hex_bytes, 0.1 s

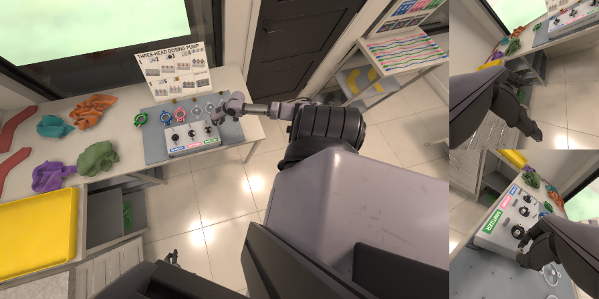R -42 828 442, 0 100 0, -100 0 -9, 2, tips 15 34 124, 21 57 126, 5 45 65, -12 42 57, -27 39 52. L -163 710 -249, 0 100 -1, 78 0 -63, 96, tips 15 12 123, 26 -105 124, 5 -106 125, -16 -106 122, -40 -102 103. Base. Camera 1732, 0 95 31, 100 0 0

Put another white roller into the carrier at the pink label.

81891D7CB800800800FEE800800800800800800800800800800800800800800800800800800800800800000800800800800800800800800800800800800800800800800800800
